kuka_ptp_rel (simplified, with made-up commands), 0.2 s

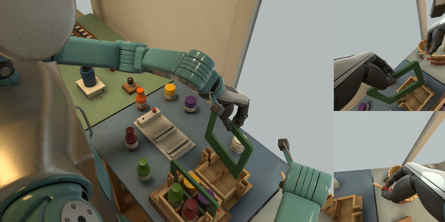R joints 45 45 -34 101 45 -79 68, 552 -263 203, 0 42 -91, 88 -43 -19, 4, tips 15 33 124, 16 59 125, 7 45 63. L joints 70 2 -63 97 30 -98 77, 489 -81 283, -1 -21 -98, -100 -1 1, 3, tips 15 -40 123, 22 -57 125, 3 -58 125. Torso joints 359. Base. Camera 125 -383 831, 32 58 -75, 89 -47 1

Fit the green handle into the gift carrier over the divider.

R: PTP_REL {A1 0.11, A2 -0.03, A3 -0.01, A4 0.03, A5 0.00, A6 -0.13, A7 0.03}
R: GRIP(0.0)
L: PTP_REL {A1 2.31, A2 -3.60, A3 -3.78, A4 -4.96, A5 -1.51, A6 -1.56, A7 8.23}
L: GRIP(0.0)
